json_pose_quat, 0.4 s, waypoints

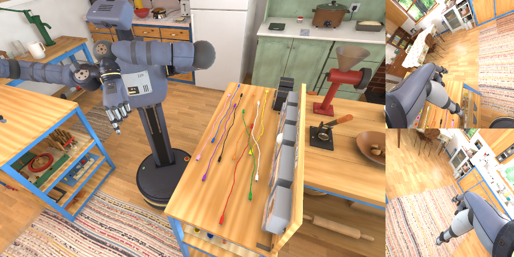R 385 -474 1261, 0 0 -100, 100 0 0, 72, tips 15 -12 123, 15 106 124, 6 44 75, -10 40 66, -21 39 60. L 438 -51 1253, 0 0 -100, -100 0 0, 72, tips 15 12 123, 15 -106 124, 6 -44 75, -10 -40 66, -22 -39 60. Base. Camera 992 127 1691, -71 10 -70, 20 98 -7
{"right": {"position": [0.385, -0.474, 1.261], "rotation": [0.000, -0.707, -0.707, -0.001], "gripper": 0.072, "thumb": [0.015, -0.012, 0.123], "index": [0.015, 0.106, 0.124], "middle": [0.006, 0.044, 0.075], "ring": [-0.010, 0.040, 0.066], "little": [-0.021, 0.039, 0.060]}, "left": {"position": [0.438, -0.051, 1.253], "rotation": [0.000, -0.708, 0.706, 0.000], "gripper": 0.072, "thumb": [0.015, 0.012, 0.123], "index": [0.015, -0.106, 0.124], "middle": [0.006, -0.044, 0.075], "ring": [-0.010, -0.040, 0.066], "little": [-0.022, -0.039, 0.060]}, "base": [0.000, 0.000, 0.000]}

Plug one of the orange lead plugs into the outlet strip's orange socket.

{"right": {"position": [0.385, -0.474, 1.260], "rotation": [0.000, -0.707, -0.707, 0.000], "index": [0.016, 0.106, 0.124], "ring": [-0.010, 0.041, 0.066]}, "left": {"position": [0.438, -0.050, 1.252], "index": [0.016, -0.106, 0.124], "ring": [-0.010, -0.041, 0.067], "little": [-0.021, -0.040, 0.061]}, "base": [0.000, 0.000, 0.239]}
